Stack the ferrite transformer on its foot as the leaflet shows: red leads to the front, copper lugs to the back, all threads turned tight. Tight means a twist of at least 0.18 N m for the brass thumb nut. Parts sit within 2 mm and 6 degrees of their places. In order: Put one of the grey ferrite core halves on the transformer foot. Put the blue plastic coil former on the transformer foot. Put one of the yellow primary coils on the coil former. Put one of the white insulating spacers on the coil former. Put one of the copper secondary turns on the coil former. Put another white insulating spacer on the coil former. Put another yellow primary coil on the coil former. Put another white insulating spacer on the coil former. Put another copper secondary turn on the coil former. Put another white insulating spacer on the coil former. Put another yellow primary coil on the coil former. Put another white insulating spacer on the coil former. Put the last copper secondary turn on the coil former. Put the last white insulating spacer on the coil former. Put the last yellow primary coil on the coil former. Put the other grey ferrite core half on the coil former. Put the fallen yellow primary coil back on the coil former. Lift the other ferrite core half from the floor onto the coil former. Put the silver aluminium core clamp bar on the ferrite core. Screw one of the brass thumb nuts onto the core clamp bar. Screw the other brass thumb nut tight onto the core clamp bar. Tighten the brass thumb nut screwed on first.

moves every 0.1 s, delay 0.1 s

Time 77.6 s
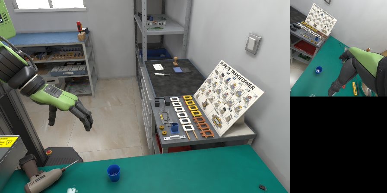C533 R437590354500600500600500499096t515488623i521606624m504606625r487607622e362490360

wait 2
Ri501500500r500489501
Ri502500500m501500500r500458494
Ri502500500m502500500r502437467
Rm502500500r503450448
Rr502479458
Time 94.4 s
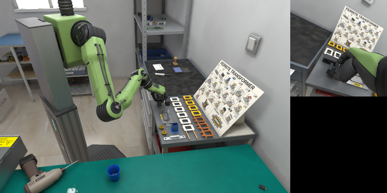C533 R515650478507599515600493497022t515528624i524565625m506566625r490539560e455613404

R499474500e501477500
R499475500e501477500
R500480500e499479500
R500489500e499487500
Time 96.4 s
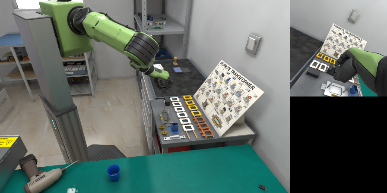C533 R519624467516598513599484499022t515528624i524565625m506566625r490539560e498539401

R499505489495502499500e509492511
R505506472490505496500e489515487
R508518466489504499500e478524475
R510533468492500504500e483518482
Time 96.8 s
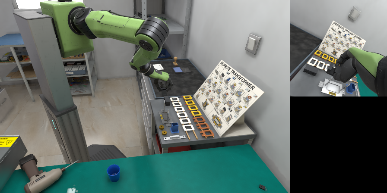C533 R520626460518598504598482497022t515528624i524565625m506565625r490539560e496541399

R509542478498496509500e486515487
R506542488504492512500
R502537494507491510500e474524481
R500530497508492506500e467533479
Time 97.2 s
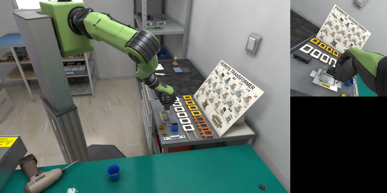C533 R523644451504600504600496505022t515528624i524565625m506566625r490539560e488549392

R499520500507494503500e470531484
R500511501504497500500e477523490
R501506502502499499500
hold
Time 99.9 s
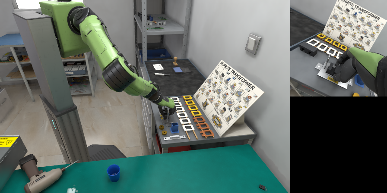C533 R523656451500598517599498511027t515525625i524568626m506568625r490539560e472566386

Rr500500503
Rr500501504
Rr500501504
hold
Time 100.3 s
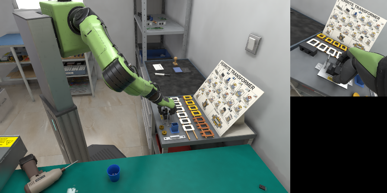C533 R523656451500598517599498511038t515520625i524574626m506573625r490540564e472566386

R500497500
R500493500499500501500i499500500
R500488501497501501500
R500484501496502501500
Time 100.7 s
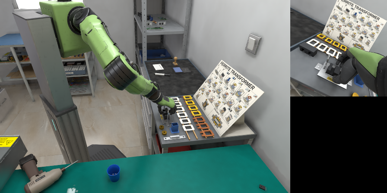C533 R523654451499599516599499511039t515520625i524574626m506573625r490540566e477560387

R501482498492504499500
R502481490487505496500
R505487479484505495500
R509498468483503496500
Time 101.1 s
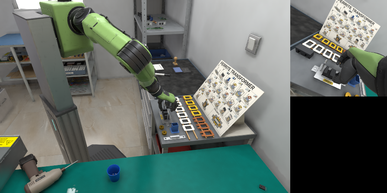C533 R524647447503600502600497505039t515520625i523574626m506573625r490540566e491546394

R510506467486502497500
R507507474491501499500
R503504484
R500501494498500500500e495503495
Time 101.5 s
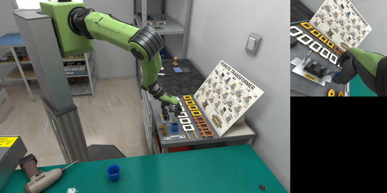C533 R528649435506599485600494503039t515520625i523574626m506573625r490540566e494543397

hold
hold
hold
R500498500
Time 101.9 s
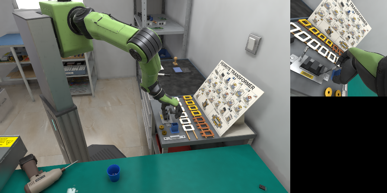C533 R528649434507598484600494503039t515520625i523574626m506573625r490540566e494544396

R500491500e500492500
R500482500e498485498
R500476500e500478500
R500473500e501476501
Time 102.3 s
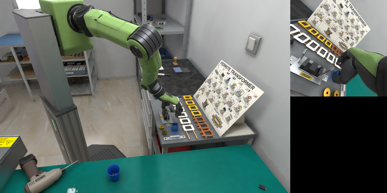C533 R528644434507598484600494503039t515520625i523574626m506573625r490540566e494537397

R500475500e500478500
R500480499e498480498
R500488499e498488498
hold
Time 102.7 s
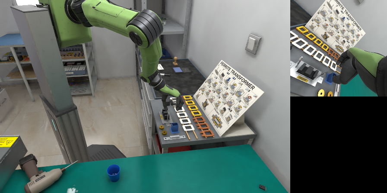C533 R528635434507598484600494503039t515520625i523574626m506573625r490540566e494530396

hold
R500500501
hold
hold
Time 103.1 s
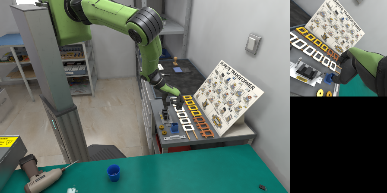C533 R528634434506598484600494503039t515520625i523574626m506573625r490540566e495528397

B500500502
B500500507
B500500509
hold
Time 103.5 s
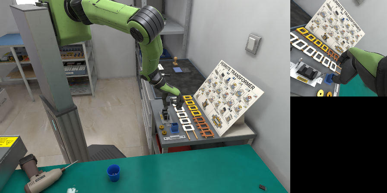C533 R528634435507598484600494504039t515520625i523574626m506573625r490540566e496528399

hold
hold
hold
R500501499
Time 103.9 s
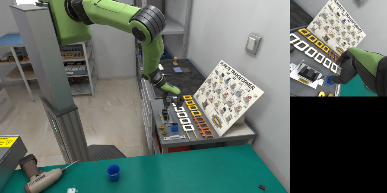C533 R529634436507598484600494505039t515520625i523574626m506573625r490540566e496528399

R501502498e488509489
R501504496e480516482
R501506494500499500500e477520482
R503511491500498501500e473524482
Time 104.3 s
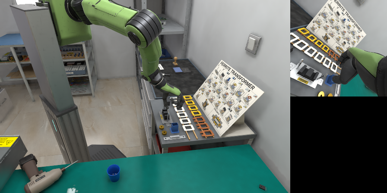C533 R529635435507598484600494505039t515520625i523574626m506573625r490540566e490534393

R505517487500498501500e472527483
R506522484500497502500
R507524482500495502500
R506519485500496502500
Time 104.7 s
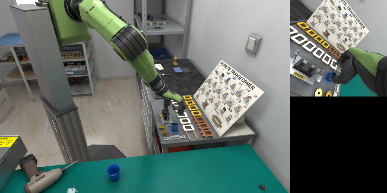C533 R531643428504599484600497509039t515520625i523574626m506573625r490540566e478544388

R503512491501498501500
R502506496
hold
hold
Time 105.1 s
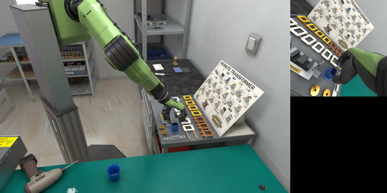C533 R532648424504599485599498512039t515520625i523574626m506573625r490540566e475548387

hold
R501504500502500500500
R501509500504500500500
R501512500505500500500
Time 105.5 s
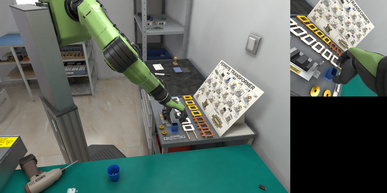C533 R532650425503599487599498512039t515520625i523574626m506573625r490540566e473550387

R500513500506500500500
R500511500505500501500
R500508500504500500500
hold
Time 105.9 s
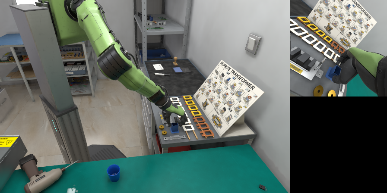C533 R532655425503600495599498512039t515520625i523574626m506573625r490540566e469555387

hold
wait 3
Rt500506500i500495500m500495500
R500500500
Ri500494500m500495500
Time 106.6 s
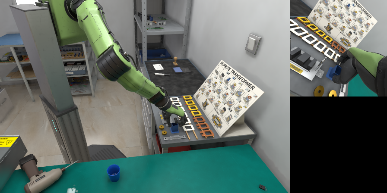C533 R532655425503600495599498512033t515523625i523571626m506571625r490540566e469556387

Rt500505500i500494500m500495500
Rt499500500i500494500m501500500
Rt500504499i500498499m500499499
Rt501510498i500498499m500498499r500501498
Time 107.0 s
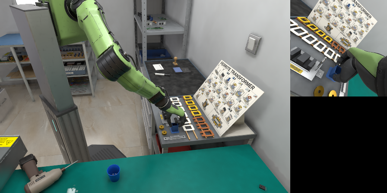C533 R532655425503600495599498512029t515524625i524567626m506568625r490540566e469556387

Rt502514496i499496498m500495498r500500497
Rt501512497r500500497
Rt501512497i499493498m500494498r500500497
Rr500500497
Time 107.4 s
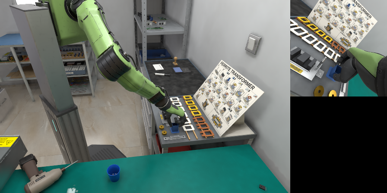C533 R532655425503600495599498512027t515526624i523568625m507568625r490540562e469556387

hold
Rr500501497
Rr500499501
Rr500499501
hold
Rr500499501
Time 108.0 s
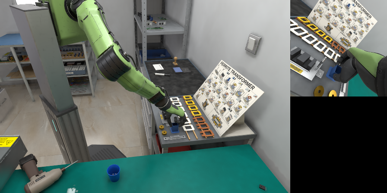C533 R532655425503600495599498512027t515526624i524568625m507568625r490538562e469556387

hold
Rr500499501
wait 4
R500493500500500501500
R501486500
R501481500498500502500
R500478500496501503500
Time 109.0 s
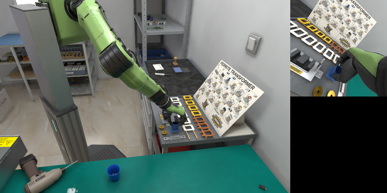C533 R533651425502600495599499512027t515526624i524568625m507568625r490538562e476547387

R499475502492503500500
R498473505488505497500e546459527
R496471508486505492500e542467530
R493469513486504489500e530480525
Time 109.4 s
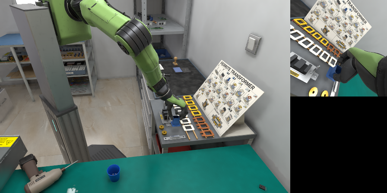C533 R532640425503598481600498507027t515526624i524568625m507568625r490538562e492531396

R487469522491500491500e510493509
R481474531497496496500e498501498
R478486538505491503500e498501498
R478498541510487509500e496503497
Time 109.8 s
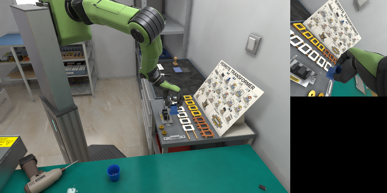C533 R527629436513595473599489509027t515526624i524568625m507568625r490538562e495529398

R482503538511487508500
R484504533511489505500
R486503528508492501500
R487503525504495498500
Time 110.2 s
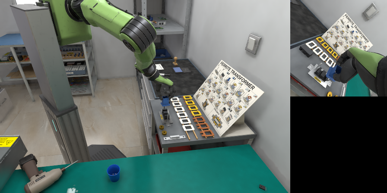C533 R519630452507599489597496525027t515526624i524568625m507568625r490538562e482542389

R488503526
R489503528500498499500
R490503526
R492502521500499501500
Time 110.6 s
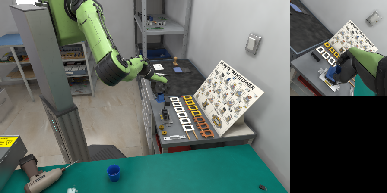C533 R513631463509599491595494529027t515526624i524568625m507568625r490538562e461570392

R495501512500499501500
hold
hold
hold
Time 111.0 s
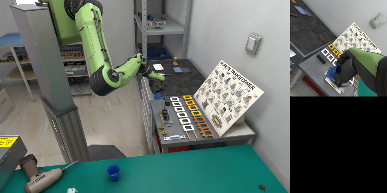C533 R512631467508599491595495530027t515526624i524568625m507568625r490538562e457576395

hold
hold
B500500498
B500500489
B500500475
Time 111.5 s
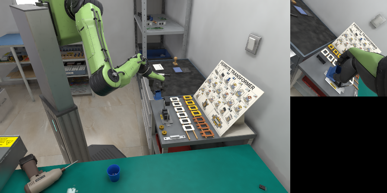C533 R512631467508599491595495530027t515526624i524568625m507568625r490538562e457576395

B500500459
R500500499 B500500447
B500500437
R499499499 B500500431
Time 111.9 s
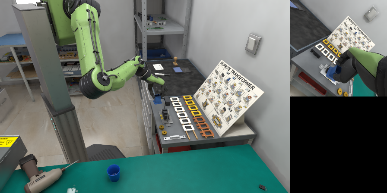C533 R510631451507599490598495517027t515526624i524568625m507568625r490538562e444576385

R499499499 B500500428
B500500429
R500500500 B500500432
B500500439
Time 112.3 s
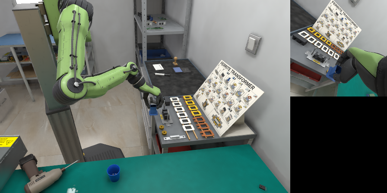C533 R501631426504599489600495496027t515526624i524568625m507568625r490538562e424575376

B500500450
R501500501 B500500462
B500500477
R501500502 B500500491
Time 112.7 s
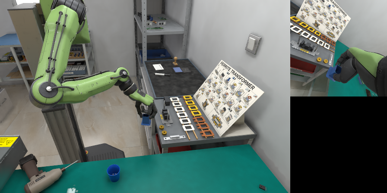C533 R493631412503599488598495482027t515526624i524568625m507568625r490538562e411575373

hold
hold
hold
hold
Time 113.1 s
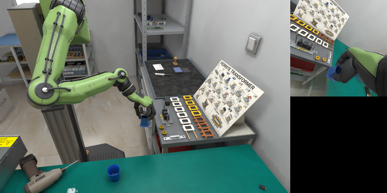C533 R493631411503599488598495481027t515526624i524568625m507568625r490538562e411576373

R504499506
R510499514
R517499523500499501500
R523498531500497501500
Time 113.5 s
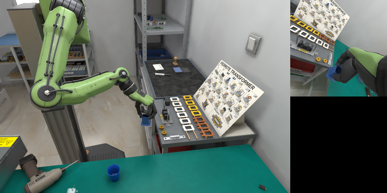C533 R496631415502599488598495481027t515526624i524568625m507568625r490538562e412586383

R528497538501495502500
R531496541502493502500
R532496543503491501500
R531497543503490501500
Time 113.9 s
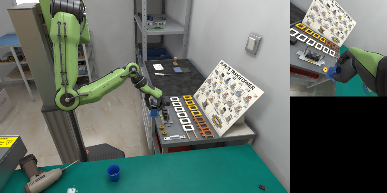C533 R508630432500600491599499490027t515526624i524568625m507568625r490538562e422601407

R530502541503489501500
R528509539502489500500
R520521529502490499500
R512531518501492498500
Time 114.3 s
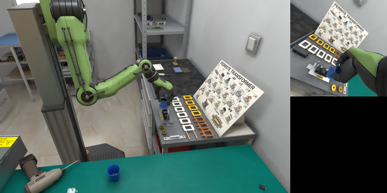C533 R521632449501600494600500506027t515526624i524568625m507568625r490538562e431606425

R505528508500495498500
R500518502500497499500
R499509500
R499505500
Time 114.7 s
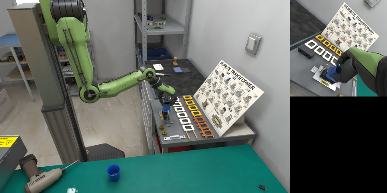C533 R523642452502600494599498513027t515526624i524568625m507568625r490538562e430606427

hold
R500501500
hold
hold
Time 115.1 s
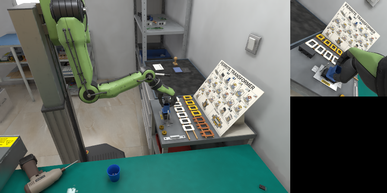C533 R523643452502600494599498513027t515526624i524568625m507568625r490538562e429606427

hold
hold
hold
R499500499
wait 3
R500501498500501500500
R500502497501502500500
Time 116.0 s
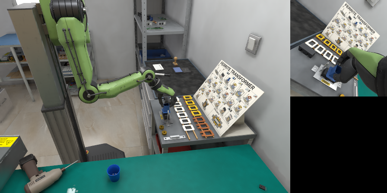C533 R523643452503600494599498513027t515526624i524568625m507568625r490538562e429606427

R499502498
R499502499
hold
hold
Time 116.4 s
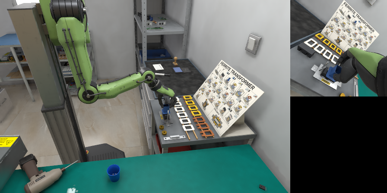C533 R523644451502600495599498511027t515526624i524568625m507568625r490538562e428606426

hold
hold
R500499500501501500500
R500500500
R500502500
